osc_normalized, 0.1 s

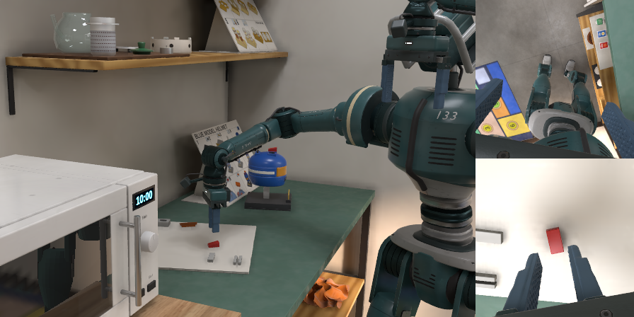R 363 -512 72, -1 -1 -100, -36 -93 1, 30. L 333 118 508, 0 0 -100, 0 -100 0, 110. Base. Camera 1262 797 619, -59 -78 -21, -80 60 2

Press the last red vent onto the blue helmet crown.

[0.000, -0.001, -0.009, 0.000, 0.000, 0.000, 0.45, 0.000, 0.000, 0.000, 0.000, 0.000, 0.000, -1.00, 0.000, 0.000, 0.000]
